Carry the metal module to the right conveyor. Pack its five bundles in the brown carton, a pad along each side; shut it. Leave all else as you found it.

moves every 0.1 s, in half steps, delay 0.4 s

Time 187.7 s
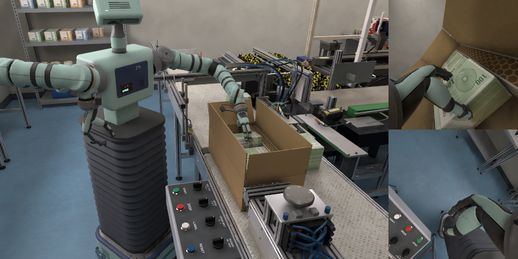C527 R429611453562576519427565478025t512521604i518558605m503558605e347557462 L558659539509597478480524595076t513507604i518418605m504418606e529604639

hold
hold
L498500503t502471502i499520501m499511500
Lt500490502i500507501m500504500
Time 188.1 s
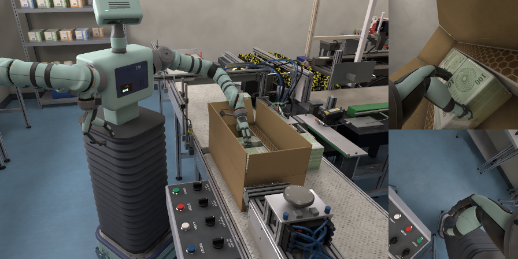C527 R429611453562576519427565478025t512521604i518558605m503558605e347557461 L558664539509597478480524595076t513507604i518418605m504418606e529607638

L496498505t500501500i500499500m500499500
Lt500501500i500499500
L496494505t500502500i500499500m500498500
L497490508i500499501m500498500
L497480508t501504499i500497500m500495500
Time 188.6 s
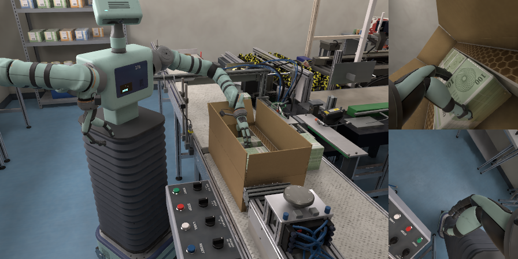C527 R429611453562576519427565478025t512521604i518558605m503558605e347557461 L558664539509597478481524595078t513508603i518417605m503417606e529607638

L495470509t501501499i500497499m500495499
L494460511t501500500i500498499m500496499
L494450511t500499501i500499500m500499500
L497428508
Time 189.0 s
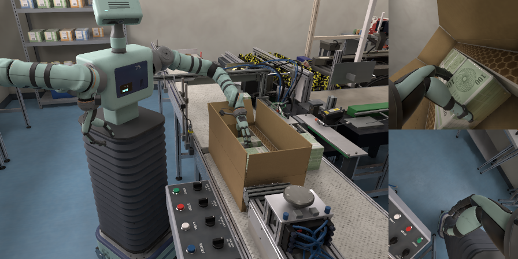C527 R429611452562576519427565478025t512521604i518558605m503558605e347557461 L557662540509597478480524595080t512511603i518412605m504414606e528606639

L496406505i500498499m500501500
L498394503
L497390500
L497390500
